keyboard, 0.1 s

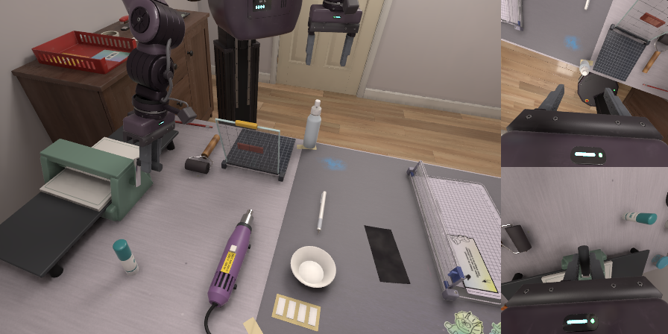R -212 434 481, -16 97 -19, -34 -24 -91, 19. L 198 293 730, 0 100 -1, -100 0 3, 77. Camera 564, 1 67 74, 100 -2 0

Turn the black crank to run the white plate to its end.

R> d3 f12 w10 x3 L> s1
